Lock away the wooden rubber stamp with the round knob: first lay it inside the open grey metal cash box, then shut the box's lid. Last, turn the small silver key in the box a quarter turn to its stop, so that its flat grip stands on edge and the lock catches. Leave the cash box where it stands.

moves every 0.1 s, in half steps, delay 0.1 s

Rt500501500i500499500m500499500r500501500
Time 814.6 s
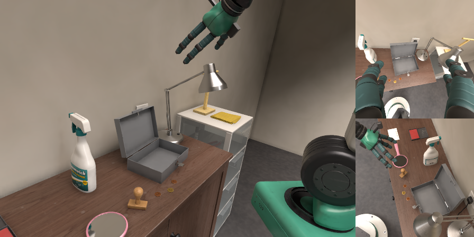C520 R518503420465568564566469568126t518426647i518574647m482574647r482426647e604458339

R497506497499498498500t500512500i500488500m500488500r500512500
R492518492500494494500
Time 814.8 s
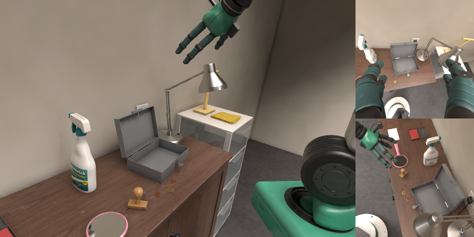C520 R518503420465568564566469568126t518427647i518573647m482573647r482427647e604458339

R482538483500484485500t500511499i500489499m500489499r500511499
R471560473500474474500t500507499i500490499m500490499r500510499
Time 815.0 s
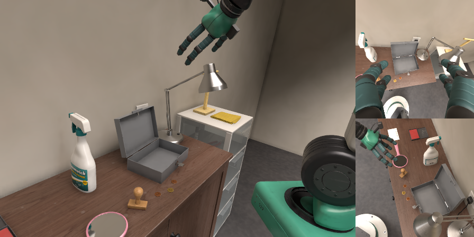C520 R516506418465570563562466571107t518438647i518561647m482561647r482439647e603457340

R460582465501466465500t500506500i500489500m500489500r500511500
R453598459500458459500t500505500i500488500m500488500r500512500
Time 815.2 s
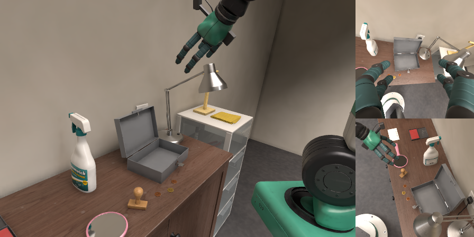C520 R514512416466572560553462576099t518442646i518557646m482557646r482443646e601457341

R449608454499454455500t500505500i500488500m500488500r500512500
R449608454499452455500t500507500i500488500m500488500r500512500
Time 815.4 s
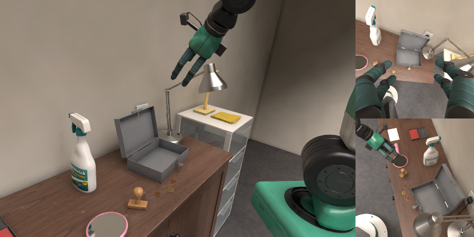C520 R509522411469577556535455582089t518445647i518550647m482550647r482450647e597457344

R450610453501450454500t500508500i500488500m500488500r500512500
R449612454502448454500t500509500i500488500m500488500r500512500
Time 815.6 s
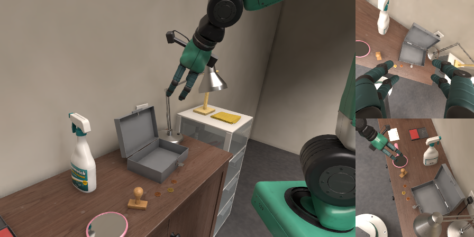C520 R504532407472582551515451586078t518449646i518543647m482543647r482457647e590456348

R449612456502446454500t500509500i500488500m500488500r500512500
R450614458501444454500t500509500i500488500m500488500r500511500
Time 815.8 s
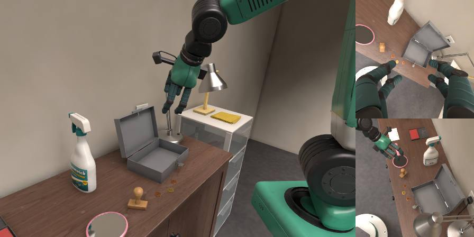C520 R499543402477585547492450586065t518455646i518536647m482536647r482464647e581457351

R453614459501442454500t500511500i500495500m500495500r500505500
R453616459501440454500t500512500i500495500m500495500r500505500
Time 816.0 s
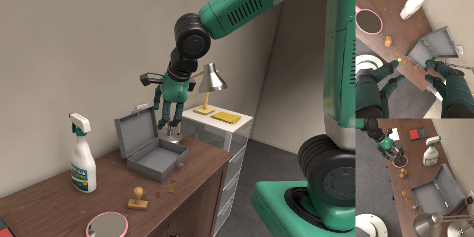C520 R495555398482588544468453582053t518460647i518529647m482529647r482471647e570458353

R454616461501438456500t500512500
R457618464501434456500t500503499i500491498m500491498r500508498
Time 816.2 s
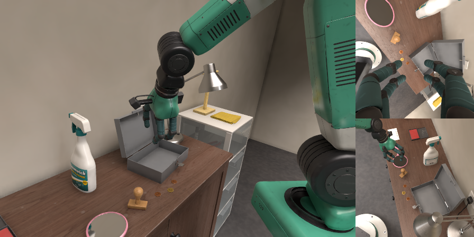C520 R489569393489591541440461570041t518470647i518527647m482527647r482473647e553464356

R461620468501430456500t500510497i500480494m500480494r500520494
R463620472501426456500t500504499i500495499m500495499r500505499
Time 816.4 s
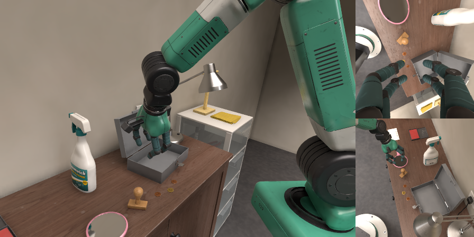C520 R486577391492592540425468558036t518471646i518523646m482523646r482477646e548466356

R467612479500428459500t500510499i500492498m500492498r500509498
R475600487500432463500t500498502i500512503m500512503r500488503
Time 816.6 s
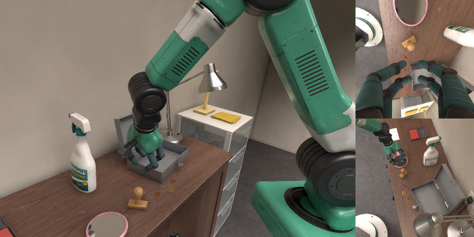C520 R483589388496592538409481538023t518477645i518515644m482515644r482485644e537472356

R484580492499446470500
R492558497498464479500
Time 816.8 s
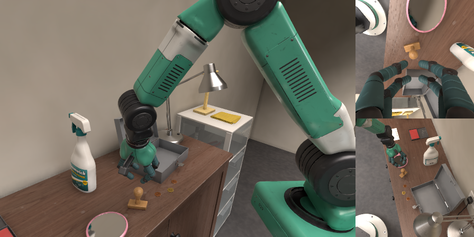C520 R481600387500593538401495513029t518476646i518521646m482521646r482478646e525481357

R496536500500482489500
R499520503t500499500
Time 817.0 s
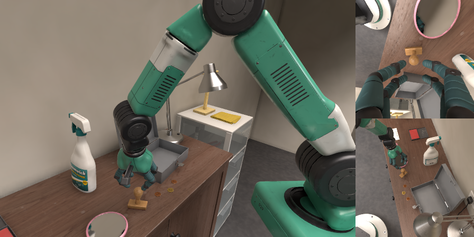C520 R480604387501593537400499506034t518475647i518525646m482525646r482475646e523483357

R500508500499498498500
R500502500
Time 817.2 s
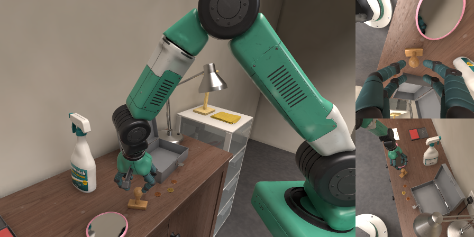C520 R480605387502593538400500505035t518474647i518526646m482526646r482474646e521485357

hold
hold
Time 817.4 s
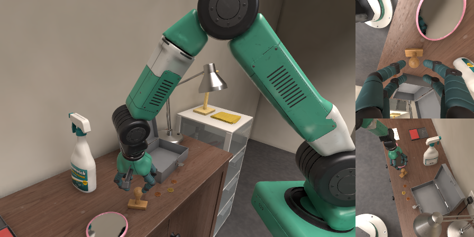C520 R480605387502593537400500504036t518474647i518526646m482526646r482474646e521485357

Rt500501500
R501506502t500503499i500497499m500497499r500503499
R500514506t500506498i500491498m500491498r500509498
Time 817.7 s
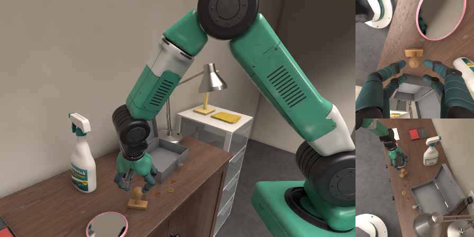C520 R480605387502593537400500504035t518474647i518526646m482526646r482474646e521485358

R503528512t500502500i500498500m500498500r500502500
R503536514t500504499i500494499m500494499r500506499
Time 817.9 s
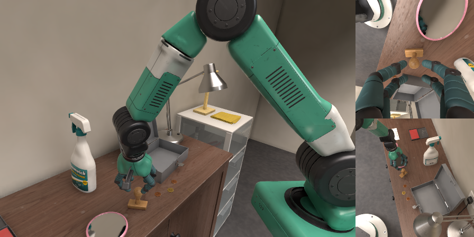C520 R480607387502593537400500504027t518478645i518521645m482521645r482478645e521485358

R504540516t500500501i500499501m500499501r500501501
R503538514t500506499i500491498m500491498r500509498
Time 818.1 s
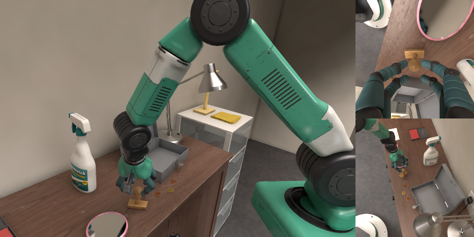C520 R480612389502593537400500504024t518479645i518519645m482519645r482480645e518489360

R503528512t500502501i500499501m500499501r500502501
R500518506t500502500i500496500m500496500r500504500
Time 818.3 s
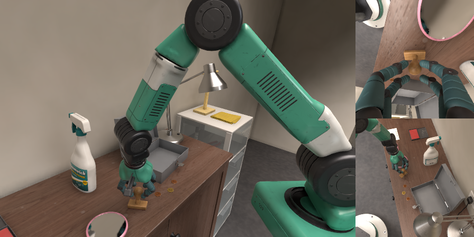C520 R481614390502593537400500504019t518481645i518516645m482516645r482483645e517490360

Rt500511497i500485495m500485495r500515495
Rt500503499i500496499m500496499r500504499
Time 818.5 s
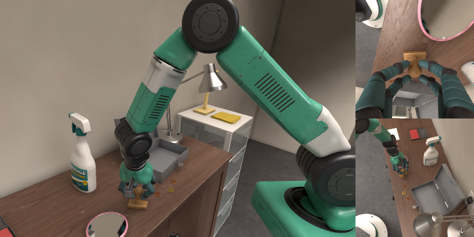C520 R481616391502593537400500504018t518482646i518516645m482516645r482484645e516491361

Rt500498501i500505502m500505502r500495502
Rt500494502i500509503m500510503r500491503
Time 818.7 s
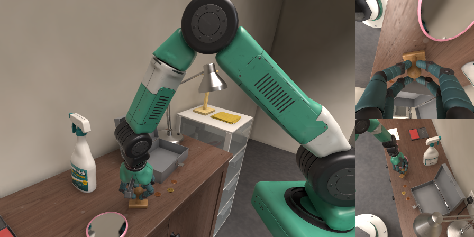C520 R481616391502593537400500504009t519486645i518511644m482510644r482488644e515492361

Rt500495502i500508503m500509503r500492503
Rt500499501i500503501m500503501r500497501
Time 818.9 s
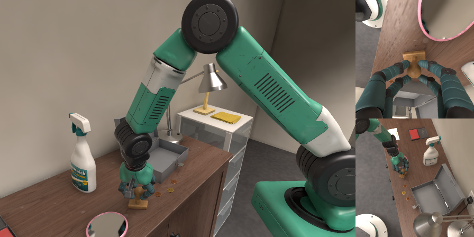C520 R481616391502593537400500504019t518482646i518517646m482517646r482483646e516491361

Rt500504500i500495500m500496500r500505500
Rt500505500m500494500
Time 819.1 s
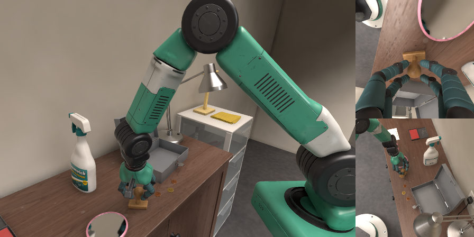C520 R481616391502593537400500504022t518481647i518519647m482519647r482481647e516491361

Rt500505500i500494500m500494500r500506500
Rt500505500i500494500m500495500r500506500
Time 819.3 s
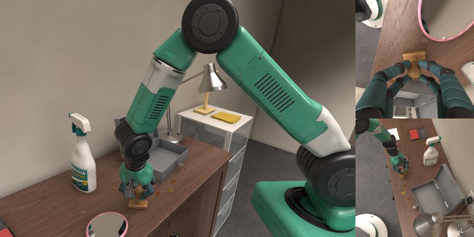C520 R481616391502593537400500504014t519485647i518515647m482515647r482485647e516491361

Rt500505500i500494500m500494500r500506500
Rt500505500i500494500m500494500r500506500
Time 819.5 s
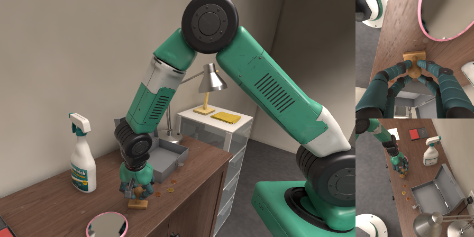C520 R481616391502593537400500504009t519488647i518512647m482513647r482487647e516491361

Rt500503499i500495498m500495498r500505498
Rt500506496i500489494m500490494r500511494
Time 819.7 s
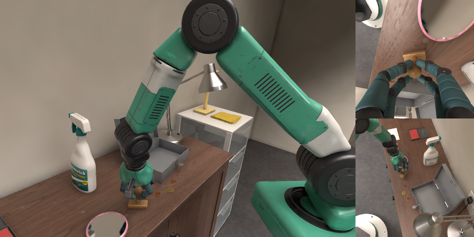C520 R481616391502593537400500504006t519489647i518511648m482511648r482489648e516491361

Rt500510494i500483491m500484491r500517491
Rt500510495
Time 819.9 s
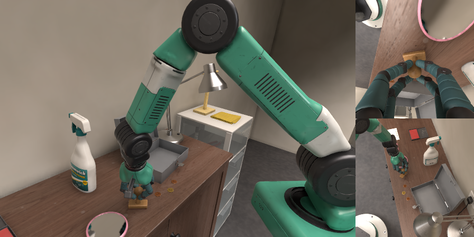C520 R481616391502593537400500504003t519490646i518509646m482510646r482490647e516491361

R500496500
R500488500
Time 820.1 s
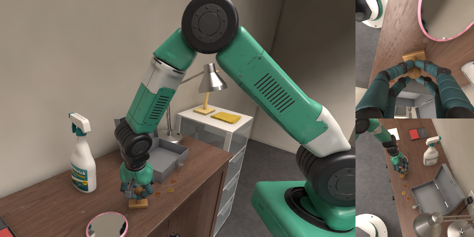C520 R481616391502593537400500504000t519492645i518508645m482508645r482491646e516491361

R500474500
R500460500
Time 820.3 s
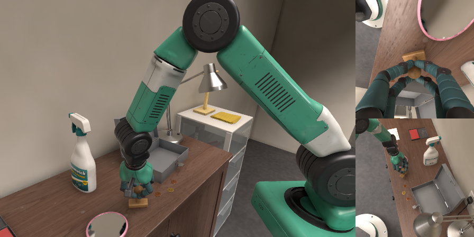C520 R481615391502593537400500504000t519492645i518508645m482508645r482491646e516491361

R500448500
R500442500
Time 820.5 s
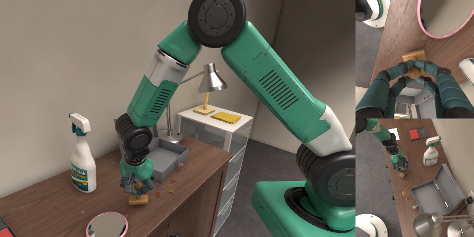C520 R481610391502593537400500504000t519492645i518508645m482508645r482491646e518489361

R500450500
R500464500
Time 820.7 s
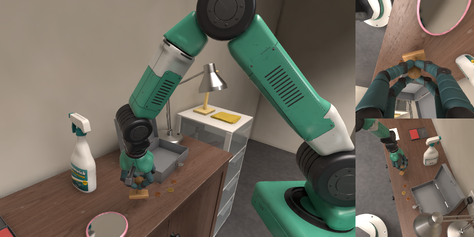C520 R481605391502593537400500504000t519492645i518508645m482508645r482491646e521485360

R500480500
hold
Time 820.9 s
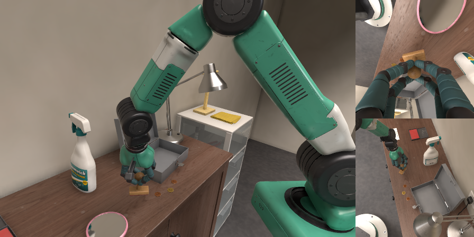C520 R481602391502593537400500504000t519492645i518508645m482508645r482491646e524483360

hold
hold
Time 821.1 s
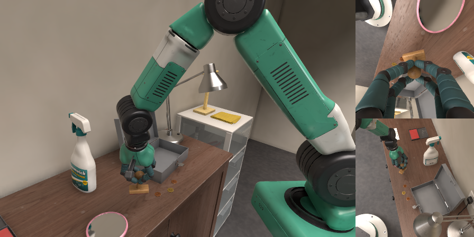C520 R481601391502593537400500504000t519492645i518508645m482508645r482491646e524482360

R501498508499506507500
R502494516497516514500
R507488534491532525500
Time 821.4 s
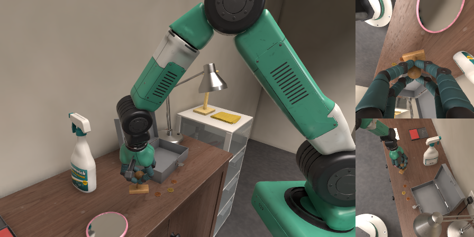C520 R481601391501593537400499505000t519492645i518508645m482508645r482491646e525482360

R511484552487546536500
R514482576484560545500
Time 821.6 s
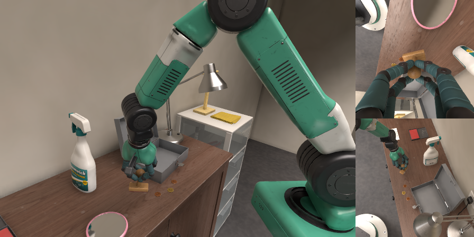C520 R481600394498594535401492515000t519492645i518508645m482508645r482491646e527481362

R518484592480570551500
R520488606479576554500
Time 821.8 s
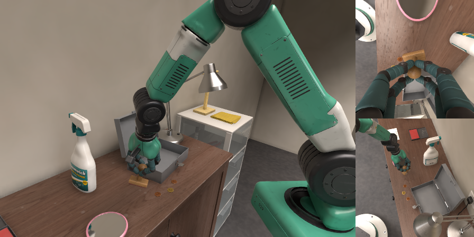C520 R482598400490594531408479533000t519492645i518508645m482508645r482491646e531478367

R521492615479578554500
R522500621478578552500
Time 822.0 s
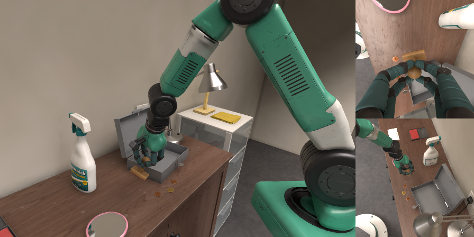C520 R484597410480594528425467557000t519492645i518508645m482508645r482491646e536477374

R521506623476578551500
R520514626472576553500
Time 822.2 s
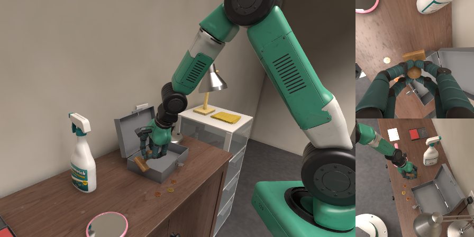C520 R486597421471592528448461576000t519492645i518508645m482508645r482491646e539477381

R519522624472572553500
R520534617468572552500
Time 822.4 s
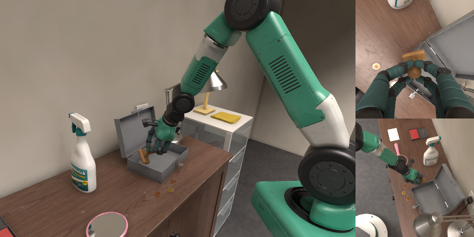C520 R487598433463589528477462590000t519492645i518508645m482508645r482491646e542479389

R519546609465568551500
R516558591465560547500
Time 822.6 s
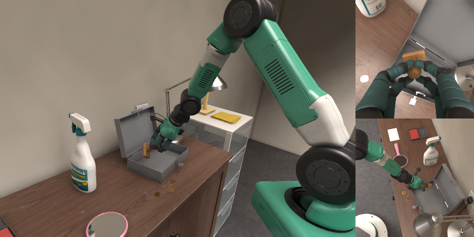C520 R489601445454584529505470595000t519492645i518508645m482508645r482491646e544484398

R512568571470548538500
R510570546478532526500
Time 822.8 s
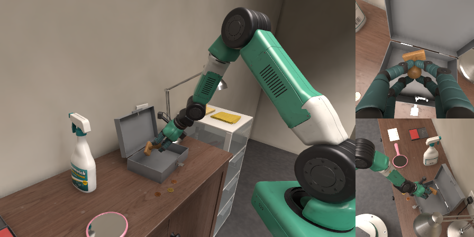C520 R491606454447580529529485595000t519492645i518508645m482508645r482491646e545490407

R507566527487520516500
R506552510t499503498i500493496m500493496r500509495
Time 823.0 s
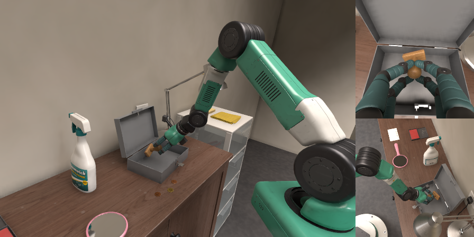C520 R491614460443577529542496591000t519492645i518508645m482508645r482491646e545497414

R509542501t499494501i500504500m500504500r500498499
R511530495t499488502i500512501m500512502r500489501
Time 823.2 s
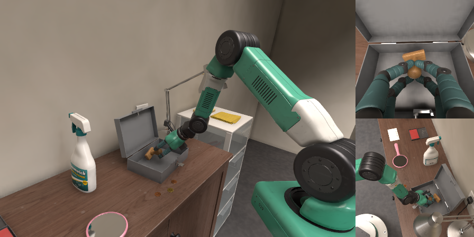C520 R492619461442576530545500589000t519492645i518508645m482508645r482491646e545502418

R512526493t499486502i500513501m500512501r500488501
R508518494t499488501i500512501m500511501r500489501
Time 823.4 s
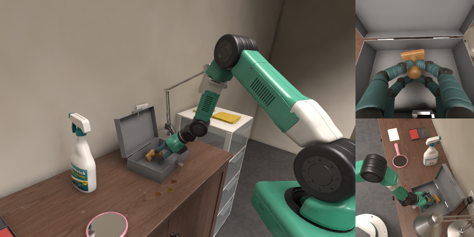C520 R493622461441575530545500589008t519487645i518512645m482513645r482487646e544504419

R505510496500500500500t500496500i500505500m500505500r500496500
R504506498i500501500m500501500
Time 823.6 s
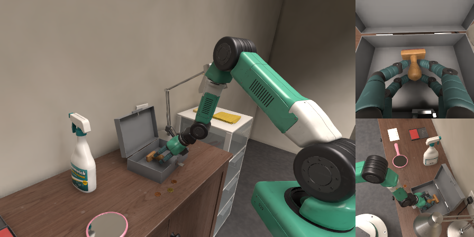C520 R494624460441575530545500589025t518479646i518520646m482520646r482479647e544506420

Rt500502500
Rr500501500
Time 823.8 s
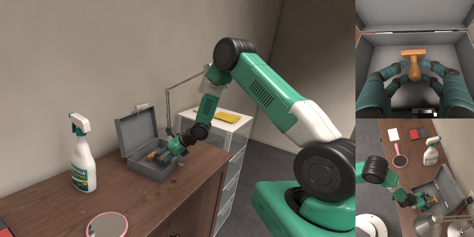C520 R494625460441575530545500589028t518477646i518522646m482522646r482478647e544506420

hold
hold
R500492500t500487500i500513500m500512500r500487500
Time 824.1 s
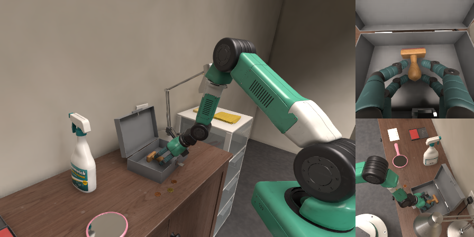C520 R494625460441575530545500589026t518479646i518521646m482522646r482479646e544506420

R502482499t500476500i500524500m500523500r500476500
R503464497m500522500
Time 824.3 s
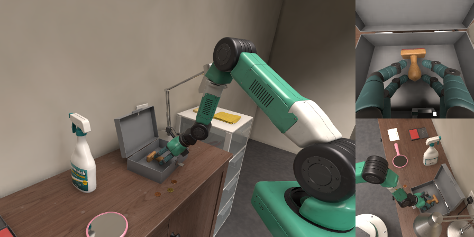C520 R494624460441575530545500589038t518472647i518527646m482527647r482473647e544506420

R504448498503498501500i500514500
R502424499509490501500
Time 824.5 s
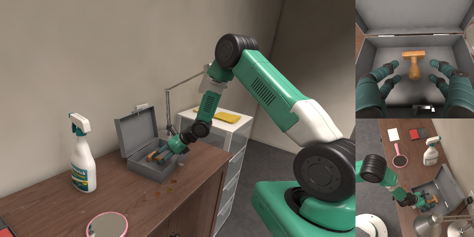C520 R495620460441575530545500589069t518457647i518542646m482542647r482458647e545503419

R496404502517480499500
R486390508530464494500
